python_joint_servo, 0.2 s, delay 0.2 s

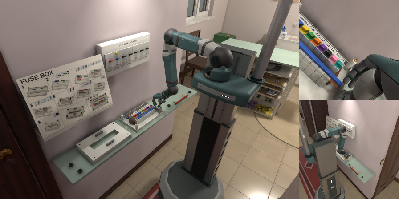R joints 95 78 118 -57 -6, 24 -413 61, -6 -9 -99, 1 -100 9, 15, tips 15 32 124, 21 62 125, 4 62 125. Torso joints 888. Base. Camera 991 342 936, -63 -54 -56, -66 75 3
arm.servo_j([1.651, 1.355, 2.053, -1.002, -0.112])
arm.gripper.move(0.015)
arm.move_thumb(0.015, 0.032, 0.124)
arm.move_index(0.021, 0.062, 0.125)
arm.move_middle(0.004, 0.062, 0.125)
torso.move(0.888)
base.move(0.000, 0.000, 0.000)

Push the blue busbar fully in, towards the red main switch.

arm.servo_j([1.673, 1.356, 2.052, -1.008, -0.136])
arm.gripper.move(0.016)
